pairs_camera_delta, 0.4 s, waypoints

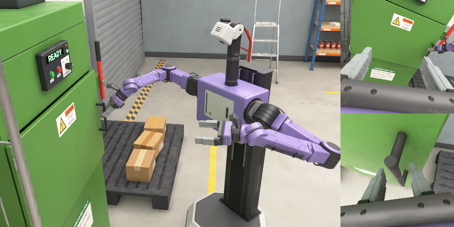R -368 -5 1833, -70 70 12, -27 -42 87, 46. L 118 72 1284, -97 -3 25, 22 -57 79, 94. Camera 1710, -1 -90 -44

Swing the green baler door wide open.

R: position x=-11 y=+10 z=+2 rotation rx=+0.2 ry=+0.1 rz=+0.7 | L: position x=+0 y=+0 z=+0
